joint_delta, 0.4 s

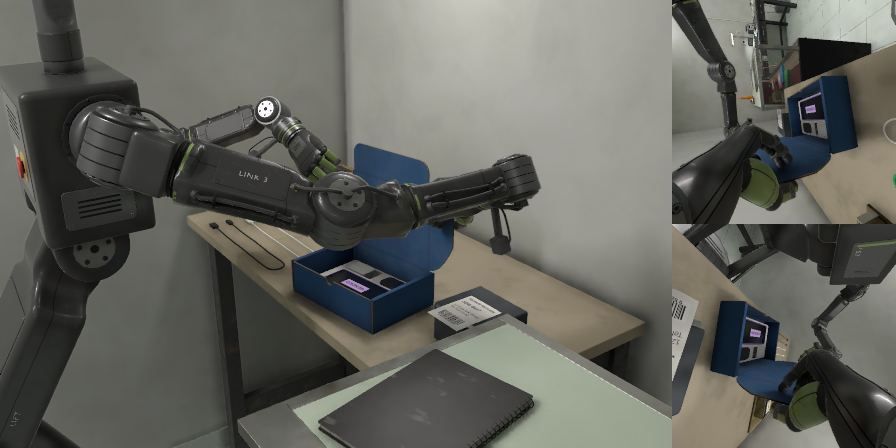R joints 66 33 -42 37 109 -100 -156, 598 -247 985, 48 59 -65, -77 63 0, 7, tips 15 30 124, 16 61 126, 7 43 75, -10 40 66, -21 39 59. L joints 44 32 -40 96 84 -61 -100, 542 50 980, 67 -37 -65, 48 88 0, 23, tips 15 -27 124, 24 -65 125, 7 -65 125, -10 -40 66, -22 -39 60. Torso joints 460. Base. Camera -165 -1206 1495, 45 81 -38, 87 -50 -3

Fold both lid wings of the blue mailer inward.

R493506503515503506509498t500498500i501492500m500500500r500500500l500500500 L500500500500500500500499t500501500i500507500m500498500r500500500l500500500 B500500500
